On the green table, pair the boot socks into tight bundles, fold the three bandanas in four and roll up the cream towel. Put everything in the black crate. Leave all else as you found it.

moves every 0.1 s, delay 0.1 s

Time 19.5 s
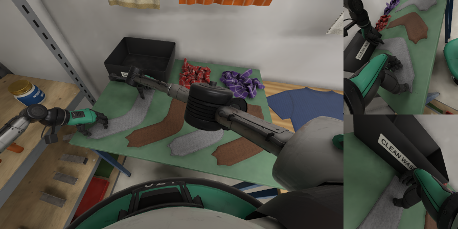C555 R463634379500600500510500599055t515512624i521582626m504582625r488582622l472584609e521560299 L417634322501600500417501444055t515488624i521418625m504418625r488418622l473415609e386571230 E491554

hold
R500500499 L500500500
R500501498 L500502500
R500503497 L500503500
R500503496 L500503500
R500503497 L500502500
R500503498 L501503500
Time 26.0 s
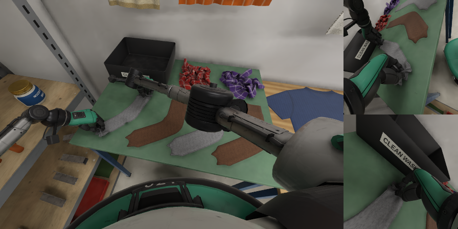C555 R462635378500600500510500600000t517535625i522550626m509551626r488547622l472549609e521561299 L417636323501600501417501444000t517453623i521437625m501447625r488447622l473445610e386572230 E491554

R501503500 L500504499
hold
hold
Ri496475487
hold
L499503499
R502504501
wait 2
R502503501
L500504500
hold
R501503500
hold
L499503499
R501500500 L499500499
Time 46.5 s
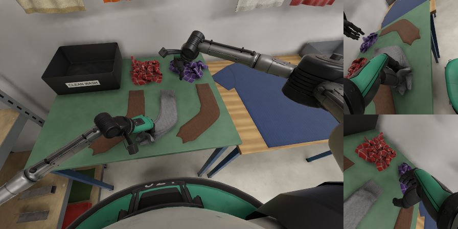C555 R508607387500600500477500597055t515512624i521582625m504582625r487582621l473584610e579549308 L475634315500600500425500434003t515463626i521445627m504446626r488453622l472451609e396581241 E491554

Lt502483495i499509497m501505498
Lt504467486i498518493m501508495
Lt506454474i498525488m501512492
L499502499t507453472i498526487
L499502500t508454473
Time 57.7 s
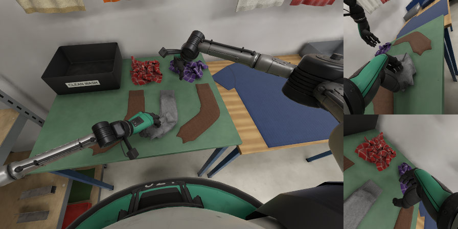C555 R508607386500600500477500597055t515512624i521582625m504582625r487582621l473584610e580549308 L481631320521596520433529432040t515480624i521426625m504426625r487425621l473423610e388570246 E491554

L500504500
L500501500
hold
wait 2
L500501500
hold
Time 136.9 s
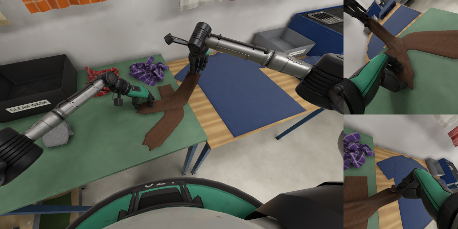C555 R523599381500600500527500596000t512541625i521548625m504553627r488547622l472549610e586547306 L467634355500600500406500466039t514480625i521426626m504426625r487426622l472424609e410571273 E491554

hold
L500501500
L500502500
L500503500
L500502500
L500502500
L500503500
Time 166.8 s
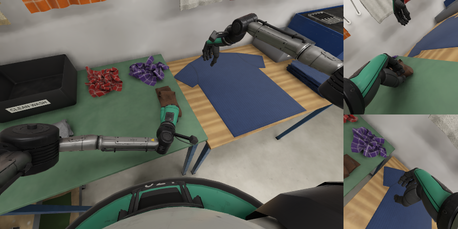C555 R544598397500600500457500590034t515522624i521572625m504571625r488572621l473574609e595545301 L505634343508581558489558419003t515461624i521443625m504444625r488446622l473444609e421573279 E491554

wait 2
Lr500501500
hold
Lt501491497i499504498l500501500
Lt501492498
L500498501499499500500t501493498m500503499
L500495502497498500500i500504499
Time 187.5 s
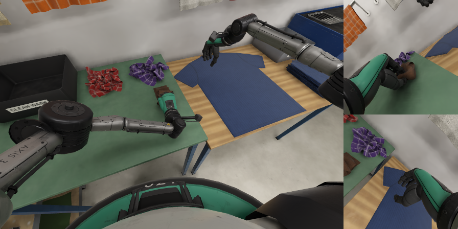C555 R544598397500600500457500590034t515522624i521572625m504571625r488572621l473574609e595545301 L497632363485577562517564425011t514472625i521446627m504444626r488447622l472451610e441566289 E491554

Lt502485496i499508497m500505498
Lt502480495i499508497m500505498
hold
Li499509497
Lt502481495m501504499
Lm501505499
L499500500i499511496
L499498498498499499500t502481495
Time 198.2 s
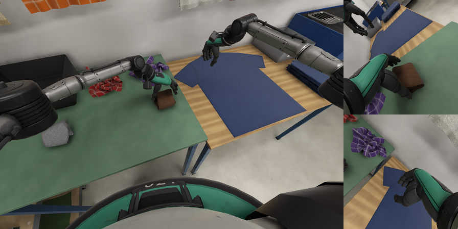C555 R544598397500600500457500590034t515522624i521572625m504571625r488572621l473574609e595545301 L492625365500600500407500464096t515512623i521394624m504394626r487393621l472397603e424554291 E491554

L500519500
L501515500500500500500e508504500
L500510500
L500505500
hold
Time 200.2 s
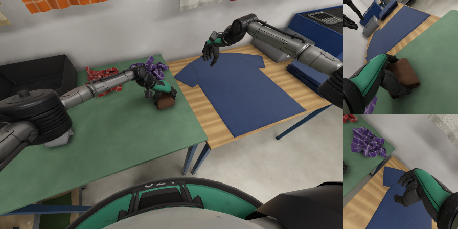C555 R544598397500600500457500590034t515522624i521572625m504571625r488572621l473574609e595545301 L492635365500600500406500465073t515499624i521412625m504408625r487409621l472409609e430558291 E491554

L500501500t500487500i500505500m500512500r500511500l500505500
Lt500489500i500505500m500505500r500505500l500504500
L500501500t500496500i500504500m500505500r500503500
Lt500497500
Lt500497500m500502500r500506500l500505500
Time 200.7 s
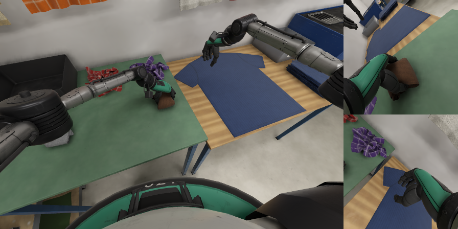C555 R544598397500600500457500590034t515522624i521572625m504571625r488572621l473574609e595545301 L492635365500600500406500465049t515486624i521422625m504421625r487421621l472420609e430559291 E491554

L500501499t501491499i500505499m500503499l500505500
Lt501485498i500508499m500504499r500505500l500505500
Lm500505499r500503500l500503500
L500500500t501492499m500504500r500504500l500504500
Lt500499500m500503500r500505500l500505500
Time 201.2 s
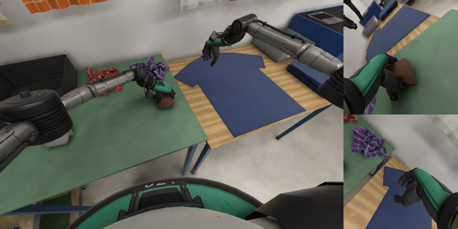C555 R544598397500600500457500590034t515522624i521572625m504571625r488572621l473574609e595545301 L492636365500600500406500465031t515473623i521429625m504426624r487428621l472426609e430559291 E491554

L500500500t500501501m500502501r500505500
Lt500502501l500503500
Lt500502501r500502500l500502500
Lm500502500r500502500l500502500
Li500501501l500502500
Lt500501500
Lr500501500
Li500502500m500501500r500502500l500502500
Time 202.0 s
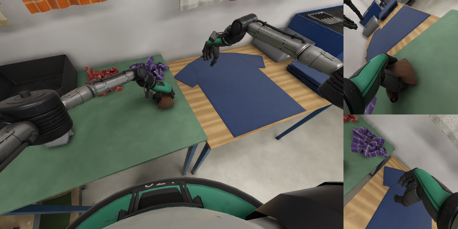C555 R544598397500600500457500590034t515522624i521572625m504571625r488572621l473574609e595545301 L492635365500600500406500465031t515476624i521430626m504430625r487435622l472433609e430559291 E491554

hold
hold
Lm500501500
hold
hold
hold
L500500500
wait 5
L499495500
L499490500
L500483500
L500478499
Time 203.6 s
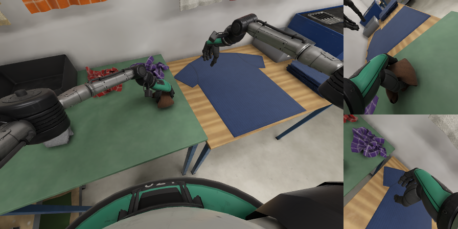C555 R544598397500600500457500590034t515522624i521572625m504571625r488572621l473574609e595545301 L492633365500600500406500465030t515477624i521431626m504431625r487436622l472434609e429558291 E491554

L500473499
L497472499500499500500
L493473497500496500500
L488475494499493500500
L484478492499490500500e471482494
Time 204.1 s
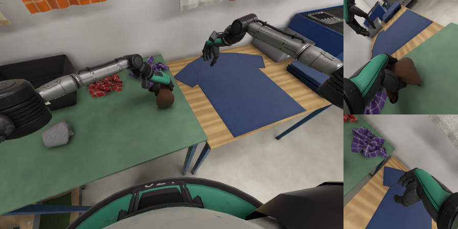C555 R544598397500600500457500590034t515522624i521572625m504571625r488572621l473574609e595545301 L490620364500600501408500462030t515477624i521431626m504431625r487436622l472434609e421552291 E491554

L482481491500489500500e471482492
L482484491500489499500e473485491
L484487491499490499500
L487492493499492500500
L491494495500494500500
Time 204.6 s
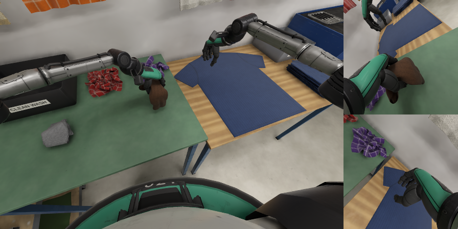C555 R544598397500600500457500590034t515522624i521572625m504571625r488572621l473574609e595545301 L482612360500600500416500446030t515477624i521431626m504431625r487436622l472434609e408544287 E491554

L495496498500497500500
hold
hold
hold
hold
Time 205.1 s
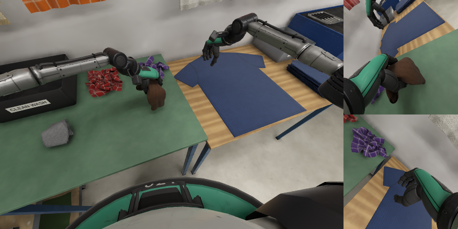C555 R544598397500600500457500590034t515522624i521572625m504571625r488572621l473574609e595545301 L480610359500600500418500442030t515477624i521431626m504431625r487436622l472434609e405542285 E491554

hold
L499497499500498500500t500495500i500502500m500502500
L497493498500497500500t500490499i500505499m500503500
L496491498500496500500t501485497i500508498m500504499r500501500l500501500
L496491498500495501500t501487497i500508498m500505499r500502500l500503500
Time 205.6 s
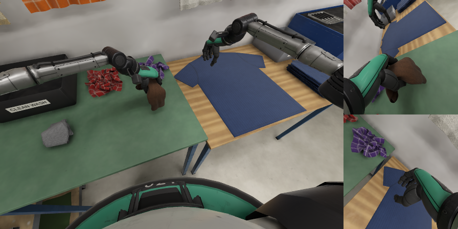C555 R544598397500600500457500590034t515522624i521572625m504571625r488572621l473574609e595545301 L479609358500600500420500440022t515471624i521434625m504433625r487436622l472434609e404542285 E491554

L497491498499495501500t501492498r500503500
L497491498499496500500t500499500i500502500r500503500l501503500
L498494499500498500500t500502501i500501500r500503500
Lt500503501l500502500
Lt500503501i500500501m500500501r500502500l500502500
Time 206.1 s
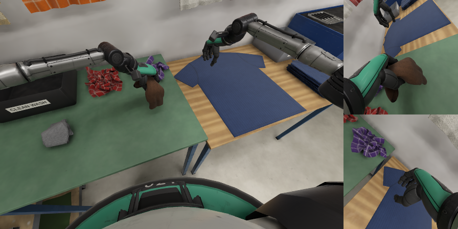C555 R544598397500600500457500590034t515522624i521572625m504571625r488572621l473574609e595545301 L478605358500600500424500435012t516465623i521439624m504437624r487440622l473438609e402539284 E491554

hold
Lt500502500
Lt500501500m500501500r500501500l500501500
B500501502
Lr500501500l500501500 B500502504
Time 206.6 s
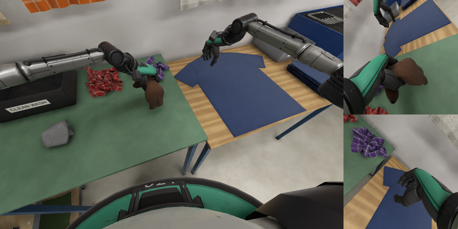C555 R544598397500600500457500590034t515522624i521572625m504571625r488572621l473574609e595545301 L478605358500600500424499435016t515469624i521438625m504438625r487442622l472440609e402539284 E491554

B500504507
B501505510
B501506512
B501507514
B500509516
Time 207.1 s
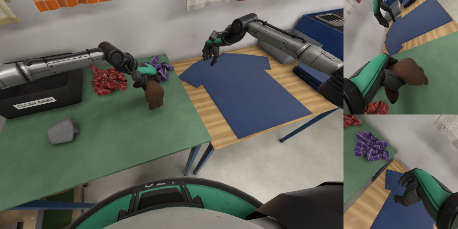C555 R544598397500600500457500590034t515522624i521572625m504571625r488572621l473574609e596545301 L478605358500600500424499435016t515469624i521438625m504438625r487443622l472441609e402539284 E491554

B500509517
B500509518
B501509518
B501509518
B501509517
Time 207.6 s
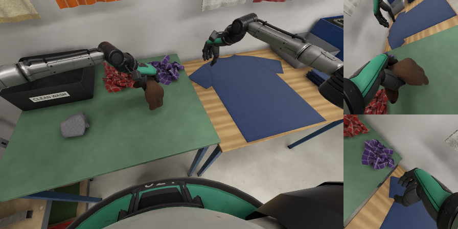C555 R544598397500600500457500590034t515522624i521572625m504571625r488572621l473574609e596545301 L478605358500600500424499435016t515469624i521438625m504438625r487443622l472441609e403539284 E491554

B501508516
B501507514
B500506512
B500506509
B500504507
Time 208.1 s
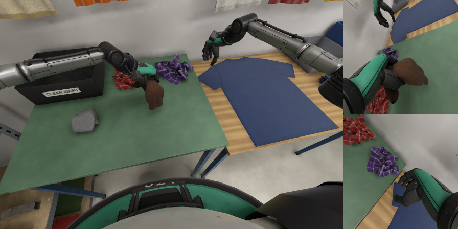C556 R544598397500600500457500590034t515522624i521572625m504571625r488572621l473574609e596545301 L478605358500600500424499435016t515469624i521438625m504438625r487443622l472441609e402539284 E491554

hold
B500501502
B500501502
B500502505
B501504507
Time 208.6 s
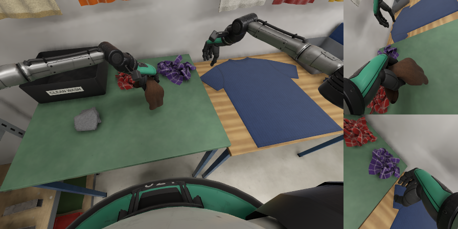C556 R544598397500600500457500590034t515522624i521572625m504571625r488572621l473574609e595545301 L478605358500600500424499435016t515469624i521438625m504438625r487443622l472441609e402539284 E491554

B501506510
B501506512
B500507514
B501508516
B500509517
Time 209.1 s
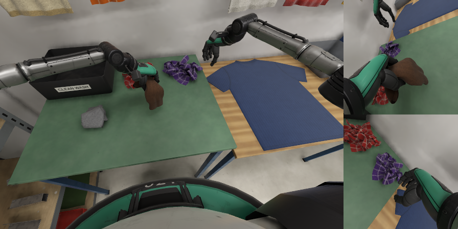C556 R544598397500600500457500590034t515522624i521572625m504571625r488572621l473574609e596545301 L478605358500600500424499435016t515469624i521438625m504438625r487443622l472441609e403539284 E491554

B501509518
B500510518
B501509518
B501509517
B501508516
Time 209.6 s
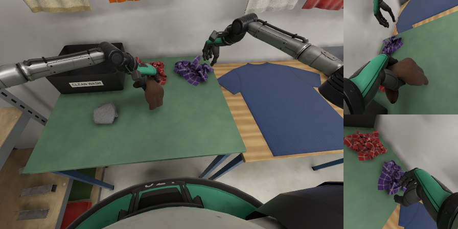C555 R544598397500600500457500590034t515522624i521572625m504571625r488572621l473574609e596545301 L478605358500600500424500435016t515469624i521438625m504438625r487443622l472441609e403539284 E491554

B500508514
B500506513
B501506511
B501504508
B500503504
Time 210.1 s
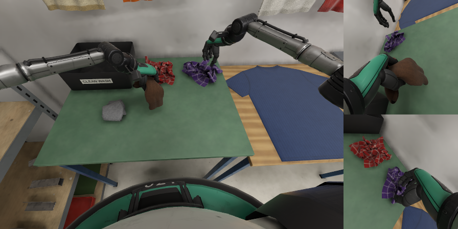C555 R544598397500600500457500590034t515522624i521572625m504571625r488572621l473574609e596545301 L478605358500600500424499435016t515469624i521438625m504438625r487443622l472441609e402539284 E491554

B500501502
B500501503
B500502505
B500505509
B501507512
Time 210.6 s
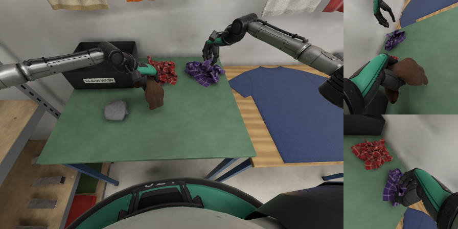C555 R544598397500600500457500590034t515522624i521572625m504571625r488572621l473574609e595545301 L478605358499600500424499435016t515469624i521438625m504438625r487443622l472441609e402539284 E491554

B501508515
B500508516
B500508516
B501508516
B501508515
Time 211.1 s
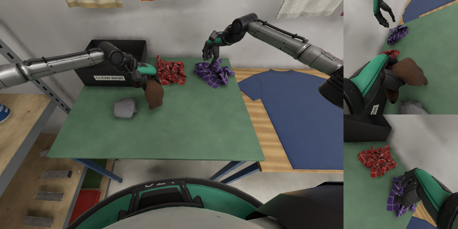C555 R544598397500600500457500590034t515522624i521572625m504571625r488572621l473574609e596545301 L478605358500600500424499435016t515469624i521438625m504438625r487443622l472441609e403539284 E491554

B501507513
B500505510
B500503506
hold
hold
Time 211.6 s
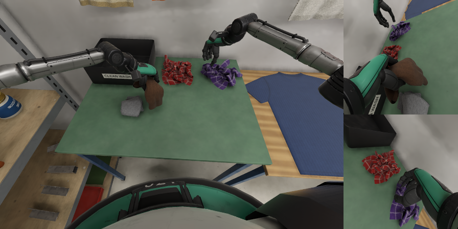C556 R544598397500600500457500590034t515522624i521572625m504571625r488572621l473574609e596545301 L478605358500600500424500435016t515469624i521438625m504438625r487443622l472441609e402539284 E491554

hold
hold
hold
hold
hold
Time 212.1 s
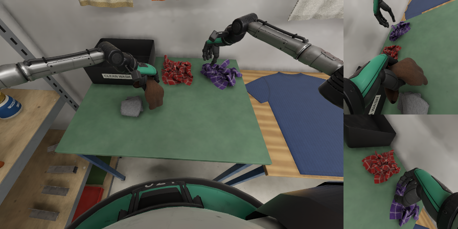C556 R544598397500600500457500590034t515522624i521572625m504571625r488572621l473574609e595545301 L478605358500600500424499435016t515469624i521438625m504438625r487443622l472441609e402539284 E491554

hold
L499499500
R500500497500501500500 L493498500
R499499494500502500500 L484496501500499500500
R498499491500504500500 L474495502500498500500
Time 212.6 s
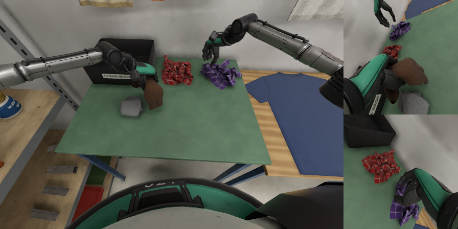C556 R544598397500600500458500591034t515522624i521572625m504571625r488572621l473574609e595545301 L476605358499600500424499435016t515469624i521438625m504438625r487443622l472441609e401539283 E491554

R497499488500505500500 L468493502500497500500
R497500486500506500500 L462494502500497500500
R497500485500506500500 L459494503500497500500
R496500484500505500500 L457495503500497500500e483497483
R496500484500505500500 L457496503500497500500e486496486
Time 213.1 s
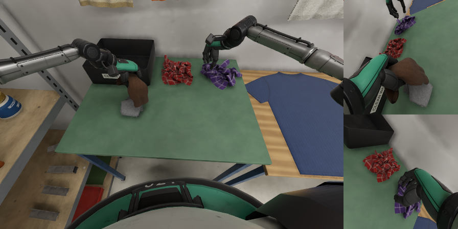C555 R543598390500600500466500594034t515522624i521572625m504571625r488572621l473574609e599544298 L458602359500600500427500432016t515469624i521438625m504438625r487443622l472441609e394538277 E491554

R495500484500504500500 L457498503500496500500e487498486
R495500484500504500500 L457499504500496500500e489500487
R493501484499503500500 L457501503500496500500e490501487
R492501485499503500500 L457502503500497500500e492501489
R490502484499503500500 L458505503500497500500
